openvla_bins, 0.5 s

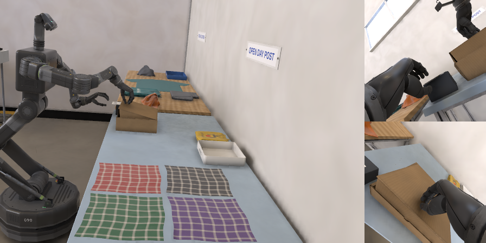R -364 -130 2203, -4 95 30, 95 -5 30, 4, tips 15 38 125, 21 57 126, 4 56 125, -13 57 122, -28 59 109. L -558 -143 2446, 88 42 21, -46 86 21, 30, tips 14 -25 125, 21 -69 125, 4 -69 125, -12 -70 122, -28 -72 109. Base. Camera 674, 10 -96 -28

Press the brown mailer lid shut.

123 144 132 128 128 128 11 128 128 128 128 128 128 128 128 128 128 128 128 128 128 128 128 128 128 128 128 128 79 128 128 128 128 128 128 128 128 128 128 128 128 128 128 128 128 128 128
